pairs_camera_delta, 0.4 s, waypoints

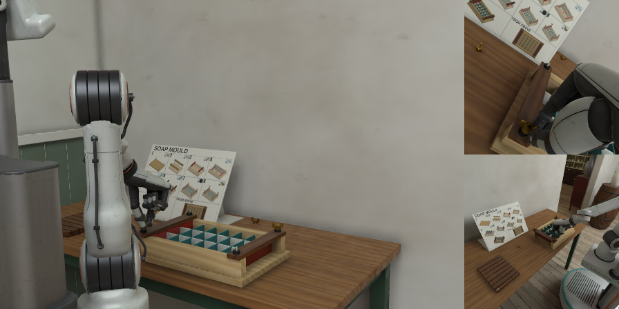R -256 201 1514, 3 97 24, 60 -21 78, 0, tips 21 55 177, 23 78 178, 9 64 89, -15 60 80, -31 60 72. Base. Camera 558, -2 -99 -16

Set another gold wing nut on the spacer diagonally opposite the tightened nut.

position x=+0 y=+1 z=+0 grip=+11 thumb thumb_x=+0 thumb_y=-14 thumb_z=+0 index index_x=-2 index_y=+15 index_z=+0 middle middle_x=+0 middle_y=-1 middle_z=+6 ring ring_x=+0 ring_y=-1 ring_z=+5 little little_x=+0 little_y=-2 little_z=+4 | base forward=+0 left=+0 turn_left=+0.0
